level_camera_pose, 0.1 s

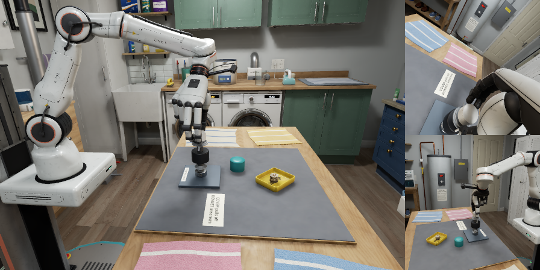R -23 288 782, -2 100 1, -31 0 -95, 50, tips 22 29 177, 34 101 178, 9 100 177, -15 61 82, -32 59 75. Camera 1331, -1 35 94, 100 3 0
R494572446498600501469500405050t500500500i500500500m500500500r500500500l500500500

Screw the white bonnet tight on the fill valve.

R494572445499600500510501400054i500503500m500503500r500497508l502497505
